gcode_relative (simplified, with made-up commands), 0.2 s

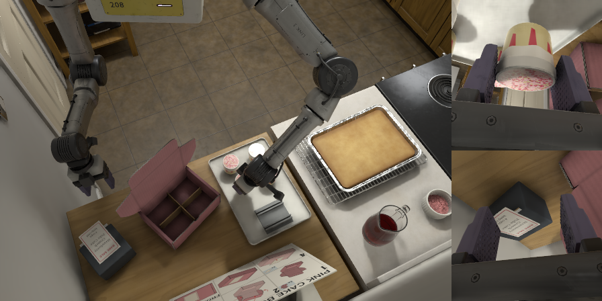R 434 -159 161, 23 23 -95, -27 95 17, 66. L 376 284 82, -21 -23 -95, 74 -67 0, 57. Base. Camera 888 240 1242, -48 -2 -88, -3 100 0

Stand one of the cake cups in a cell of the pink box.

T2 G91 G1 X3.5 Y-11.5 Z34.0 A0.0 B0.0 C0.0 S54.9
